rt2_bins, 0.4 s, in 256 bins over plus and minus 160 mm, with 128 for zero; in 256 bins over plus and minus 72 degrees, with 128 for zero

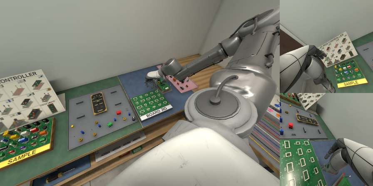R 486 -451 99, 3 1 -100, 91 41 4, 9, tips 16 32 134, 16 69 136, 7 47 80, -11 44 71. L 579 344 418, 0 0 -100, -100 0 0, 104, tips 9 10 133, 25 -112 135, 6 -113 135, -11 -113 131. Base. Head -39 48. Camera 115 -51 636, 51 -42 -75, -63 -77 0

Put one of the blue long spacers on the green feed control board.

0 115 188 128 128 127 164 232 128 128 128 128 128 128 128 128 128 128 128 128 128 128 128 128 128 128 0 128 128 128 128 128 128 128 128 128 128 128 128 128 128 128 128 128
